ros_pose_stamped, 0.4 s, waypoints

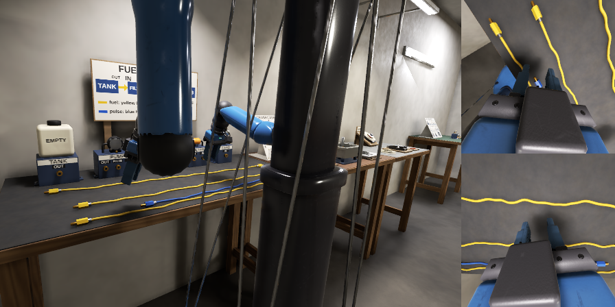R 497 -173 958, 34 6 -94, 16 -99 0, 36. L 349 209 958, 21 27 -94, 79 -61 0, 36. Base. Camera -406 412 1206, 77 -60 -21, -60 -80 6
right_pose: {position: {x: 0.4971, y: -0.1735, z: 0.9583}, orientation: {x: -0.982, y: -0.078, z: -0.172, w: 0.015}}
right_gripper: {position: 0.0362}
left_pose: {position: {x: 0.3492, y: 0.2094, z: 0.9583}, orientation: {x: -0.884, y: -0.434, z: -0.155, w: 0.077}}
left_gripper: {position: 0.0359}
base: {forward: 0.0000, left: 0.0000, turn_left: 0.000}

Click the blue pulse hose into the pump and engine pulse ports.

right_pose: {position: {x: 0.4608, y: -0.2188, z: 0.9516}, orientation: {x: -0.977, y: 0.125, z: -0.169, w: -0.020}}
left_pose: {position: {x: 0.3454, y: 0.1952, z: 0.9535}, orientation: {x: -0.853, y: -0.493, z: -0.148, w: 0.086}}
base: {forward: 0.0000, left: -0.0002, turn_left: 0.000}
